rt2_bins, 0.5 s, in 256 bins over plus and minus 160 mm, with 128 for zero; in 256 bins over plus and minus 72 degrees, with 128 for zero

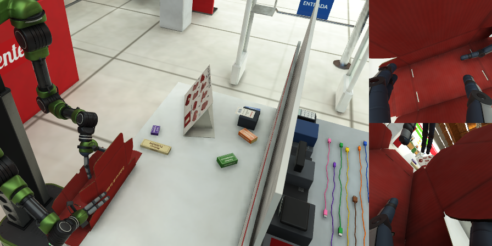R 562 -85 75, 27 96 1, 53 -16 83, 126, tips 0 -74 145, 12 74 146, -12 74 147. L 481 54 125, 56 -4 -83, -34 -92 -19, 126, tips 0 75 146, 12 -74 146, -12 -74 146. Base. Camera 1169 -736 1261, -26 72 -65, 92 38 6

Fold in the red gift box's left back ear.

0 128 128 128 128 128 128 0 128 128 128 128 127 127 128 128 128 136 226 110 121 120 94 0 128 128 128 128 128 128 128 128 128 128 128 128
